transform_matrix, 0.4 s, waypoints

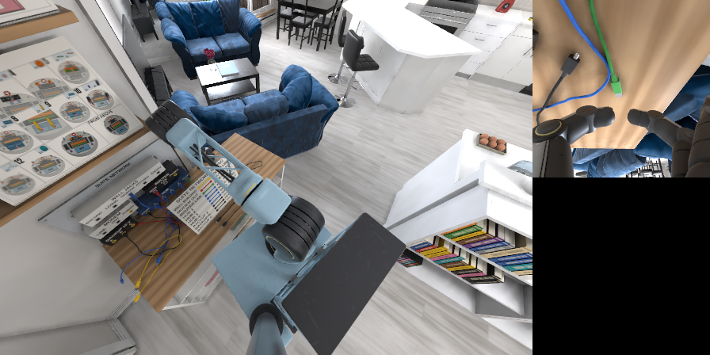R 851 -82 876, 19 -36 -91, 94 34 6, 17, tips 0 -21 158, 30 122 159, 0 19 160, -30 124 157. Base. Camera -7 158 1898, 41 -35 -84, -65 -76 0
matrix: -0.292 0.937 0.190 0.851 0.867 0.343 -0.360 -0.082 -0.403 0.060 -0.913 0.876; gripper: 0.017; thumb: 0.000 -0.021 0.158; index: 0.030 0.122 0.159; middle: 0.000 0.019 0.160; ring: -0.030 0.124 0.157
base: 0.000 0.000 0.000

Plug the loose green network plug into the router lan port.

matrix: -0.332 0.921 0.206 0.849 0.853 0.386 -0.352 -0.079 -0.404 0.059 -0.913 0.866; gripper: 0.020; thumb: 0.000 -0.023 0.158; index: 0.030 0.125 0.156; middle: 0.000 0.021 0.160; ring: -0.030 0.124 0.158
